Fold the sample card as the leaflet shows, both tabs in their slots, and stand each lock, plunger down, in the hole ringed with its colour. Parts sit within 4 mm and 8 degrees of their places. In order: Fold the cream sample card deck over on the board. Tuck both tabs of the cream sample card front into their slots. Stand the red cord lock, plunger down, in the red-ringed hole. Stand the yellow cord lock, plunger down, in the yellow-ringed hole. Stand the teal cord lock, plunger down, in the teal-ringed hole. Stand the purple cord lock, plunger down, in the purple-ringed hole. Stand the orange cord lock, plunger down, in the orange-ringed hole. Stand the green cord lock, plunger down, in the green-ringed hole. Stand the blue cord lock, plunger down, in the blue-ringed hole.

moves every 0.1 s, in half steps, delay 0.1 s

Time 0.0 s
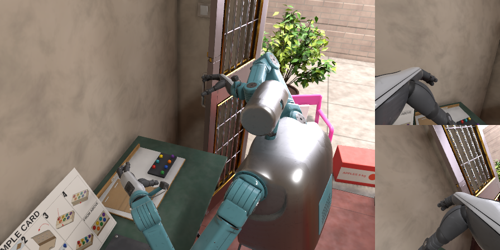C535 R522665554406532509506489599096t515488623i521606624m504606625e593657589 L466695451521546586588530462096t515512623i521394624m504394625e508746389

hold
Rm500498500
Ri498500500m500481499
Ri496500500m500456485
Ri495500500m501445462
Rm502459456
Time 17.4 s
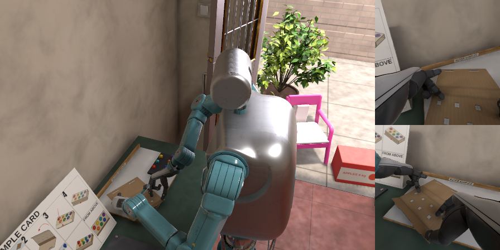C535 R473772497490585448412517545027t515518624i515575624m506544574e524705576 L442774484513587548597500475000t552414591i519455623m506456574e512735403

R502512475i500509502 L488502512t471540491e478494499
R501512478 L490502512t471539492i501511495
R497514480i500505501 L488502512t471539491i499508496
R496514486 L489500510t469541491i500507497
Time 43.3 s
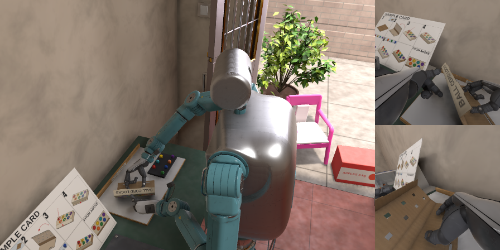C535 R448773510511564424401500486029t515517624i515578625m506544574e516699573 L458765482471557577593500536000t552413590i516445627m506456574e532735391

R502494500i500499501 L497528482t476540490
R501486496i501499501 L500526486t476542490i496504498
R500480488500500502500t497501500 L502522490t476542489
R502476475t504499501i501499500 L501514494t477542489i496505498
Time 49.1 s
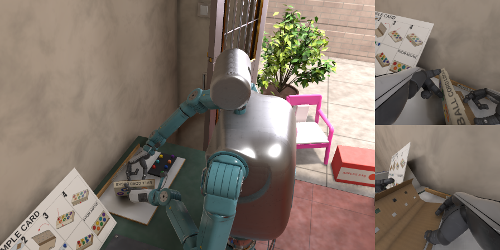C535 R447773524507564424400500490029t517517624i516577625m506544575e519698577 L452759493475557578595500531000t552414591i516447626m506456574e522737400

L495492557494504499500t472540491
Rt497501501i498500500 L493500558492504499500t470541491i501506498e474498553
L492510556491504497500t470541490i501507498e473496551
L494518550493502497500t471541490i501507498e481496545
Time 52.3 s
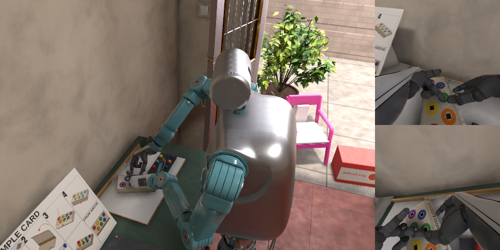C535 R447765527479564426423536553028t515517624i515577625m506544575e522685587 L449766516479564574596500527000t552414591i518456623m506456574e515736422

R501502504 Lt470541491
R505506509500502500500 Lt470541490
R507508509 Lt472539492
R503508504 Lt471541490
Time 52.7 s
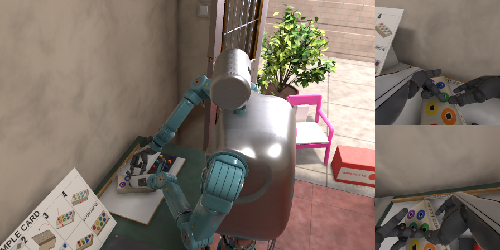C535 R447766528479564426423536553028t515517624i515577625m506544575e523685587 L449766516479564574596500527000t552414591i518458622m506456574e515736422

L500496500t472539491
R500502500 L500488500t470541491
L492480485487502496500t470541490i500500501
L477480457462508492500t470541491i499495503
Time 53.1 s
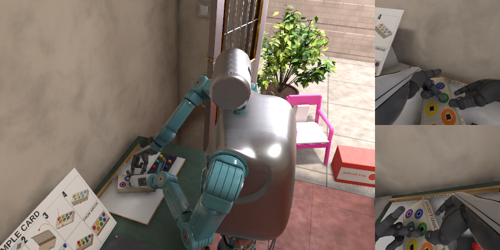C535 R448767529479564426423536553028t515517624i515577626m506544575e524686587 L450765516479564574596500527000t552414591i518458622m506456574e515736422

L475486443444514489500t472539491i499496502e433482486
Rt499500500 L485496446431518486500t471541490e430476503
L498510460433518486500t472539491i501503499e445476523
L502528475444514488500t472540491i501506498e463478534
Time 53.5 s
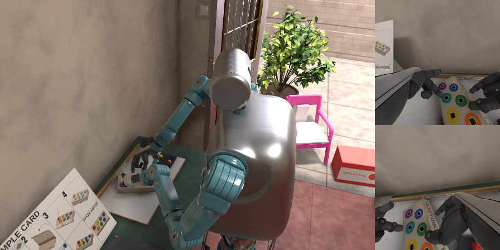C535 R448767529479564426423536553028t516517624i515577625m506544575e524686587 L446763505490588547598501519000t552414591i516446626m506456574e504733420

L500540488456506493500t471541490e477482536
L500542498469502495500t473539492i499504499
L500532502479500497500t473539491i499504498
L500516502t473541490i498504499
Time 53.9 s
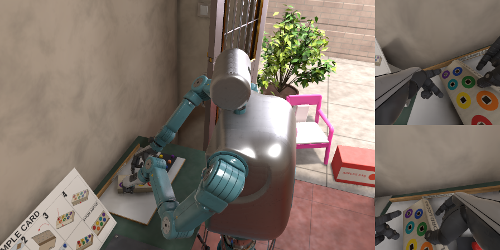C535 R448767529479564426423536553029t516517624i515577625m506544575e524686587 L446771501498599516599500512000t552414591i516447626m506456574e498729427

Lt475540491i498506498
Lt476540490i497504499
Lt476540491i497507498
Lt475542489i497506498
Rt498500501 Lt477540490i496506498
Lt478540490
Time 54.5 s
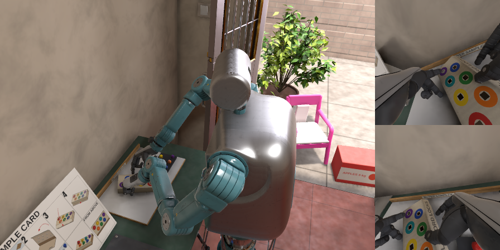C535 R448767529479564426423536553029t516517624i515577625m506544575e524686587 L446773501499599512599500512000t552413590i516446626m506456574e498728429

Lt477542489
Lt478542489
Lt479541489
R499504496t499500499 L503498506t479540490i496506498
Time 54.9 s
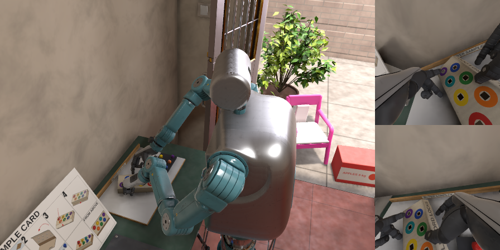C535 R448767529479564426423536553029t515517625i515577625m506544575e524686587 L447773501499599512599500512000t552413590i516445626m506456574e498728429

R500512490 L510498515t479541489i496507497e489492506
R502514486 L511498519t479541490i496506498e481488507
R502508486 L504500514t479541489e483490505
R502502486 L501500508t479540490e488494504
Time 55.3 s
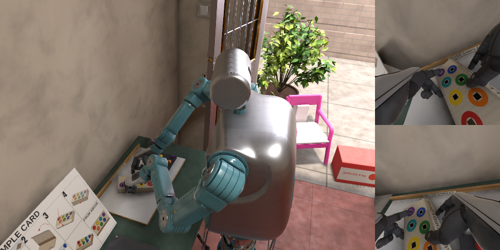C535 R448768527479564426423536553029t515516624i515577625m506544575e523688586 L448772503498599512599500512000t552413590i516445626m506456574e496727430

R502502484 Lt478542489
R502500486t500501500 Lt477541490i497507497
R501500492 Lt477540491i498509497
Ri501498500 Lt474542490i499511496
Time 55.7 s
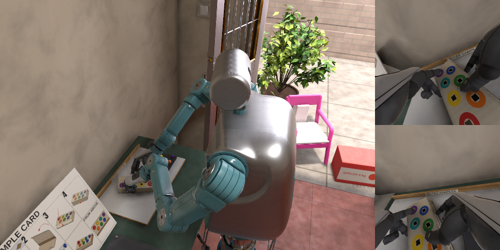C535 R448769524478564427423536554029t515517624i515578626m506544575e523689585 L448772504499599512599500512000t552413590i516446626m506456574e495726430

Lt473542490i499509497
Ri501497500 Lt474540491
Lt474540491i500509497
Lt472542490
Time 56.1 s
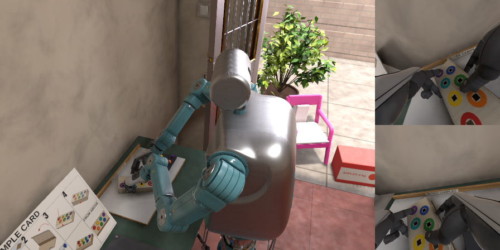C535 R448769524479564427423536554029t515517624i515578626m506544575e523689585 L448772504499599512599500512000t552413590i516448626m506456574e495726430

Ri500497500 Lt473540492i501510497
Lt472540491i501510497
R500502498i500496500 Lt472540492i501510496
R500506498t500501500 Lt471541491
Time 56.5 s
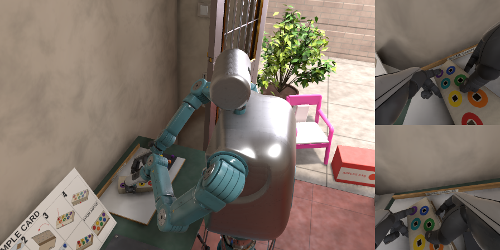C535 R448769524479564427423536554029t515517624i515578626m506544575e523689585 L448772504499599512599500512000t552413590i516449626m506456574e495726430

R500508498i501496499 Lt471540492i502511496
R499510496i501497499 Lt471539492
R501508494 Lt469541491
R501506492 Lt470541491i502510496
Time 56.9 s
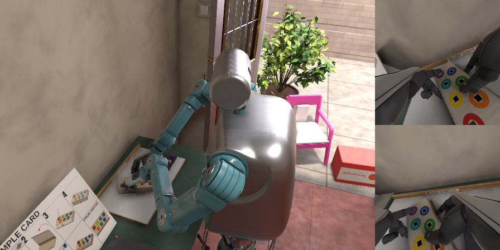C535 R448770524479564426423536553029t516516624i515576625m506544575e523690585 L448772504499599512599500513000t553414590i517451625m506456574e495726430

R502506490 Lt471540491
R502506488 Lt472539491
R502506486e503514493 L501498504t470541490
R502506486t497502499e503514493 Lt471539492
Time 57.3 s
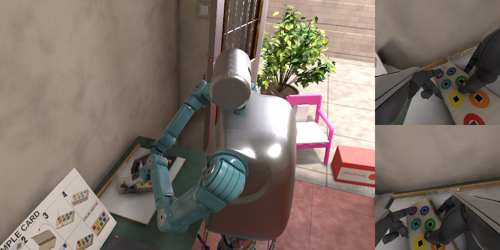C535 R448770523478564427424535554029t517516624i515577625m506544575e523691584 L448772504499599512599500513000t553414590i517451625m506456574e495726430

R502508488 Lt471539492
Rt496502500 Lt470541490
R501504494i501497501 L498498500t471539492
R502502498 L497498492t471540491
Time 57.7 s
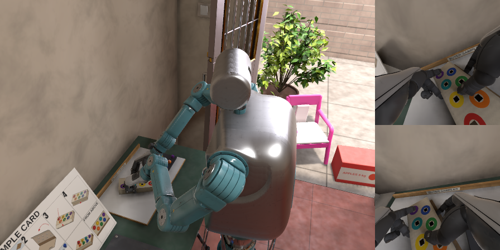C535 R448770522478564427424536554029t517516624i515578625m506544575e523692584 L448772503499599512599500513000t553414591i517452625m506456574e495726430

R500498502500500500500 L496496486t471539492
R501492508t495502500 L497496482t469541491
R500488512i500497500 L500496486t470540492i501504499
R498488514t499500500i499500500 L501498494t471539491i500500501
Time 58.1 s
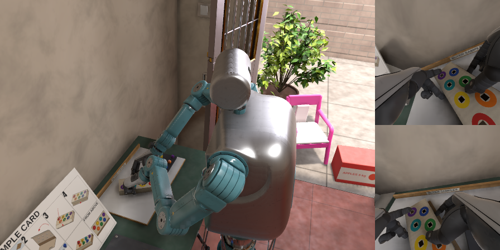C535 R449769523478564426424536554026t513518624i516575626m506544575e524691585 L448772501499599512599500512000t553414591i517453624m506456574e495727428

R498492510t502499500i499502500 L500500498t470541490
R499496506t503499500 Lt470541490
Lt472540491i500502500
Rt501499500 Lt471541490i500503500
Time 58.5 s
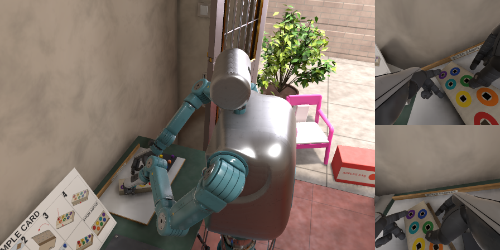C535 R448768525478564426424536554027t514517624i515576626m506544575e524689586 L448772500499599512599500512000t551414591i517449625m506456574e495727427

Lt471541490i500503499
Lt473539491i499503499
Lt473541489
Lt475540490i498503498
Lt473541490i498506498
R507494507t500501500i500498500 L501492494t474542490
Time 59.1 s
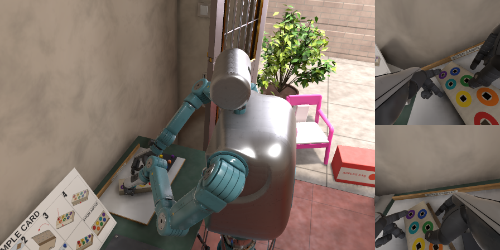C535 R448767525478564426424536554028t515517624i515577626m506544575e524689586 L448772500499599512599500512000t552413590i516445626m506456574e495727427

R518482524t501510499i501489498m500500498 L504476485t475541490i497503498
R533478543505494505500t500503500i500496500m500500499 L507464469506502501500t477540491i496503499
R548480563515484516500t501506499i501493499 L512458450514504500500t477540490
R558488574524474525500t500499500i500502500m500500501 L519462428526506500500t476542489i496503498
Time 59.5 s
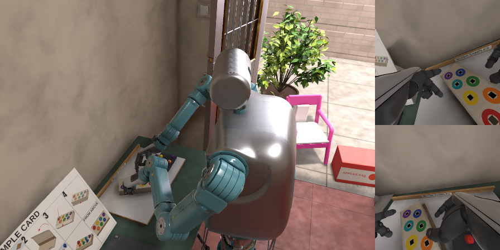C535 R453764531479566428421532552020t515522624i515570625m506544574e529687590 L449766496498599515599500511000t552413590i516445627m506456574e494728423

R561496578529470530500 L524470417539508502500t479540490i495503499e529512358
R555500566529472528500 L527476411547510503500t479540490
R542502550521478521500 L528478409549510501500t478542489
R525502531512486514500 L527478413547510501500t479540490
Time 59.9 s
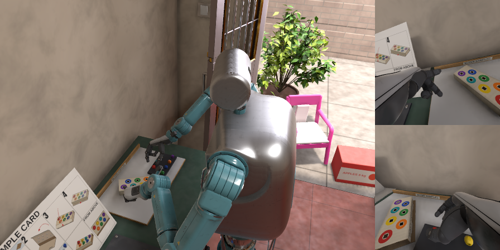C535 R465763547478575438408505539021t515522624i516571625m506543574e547686597 L454759479499590543600499505000t552413590i515443627m506456574e500730395

R510502515 L524480419543510501500t480541490i496505498
R501502504502498502500 L520484434537508502500t478542489
R498500500 L515488451529506502500t478542489
L510494470518504499500t478542489
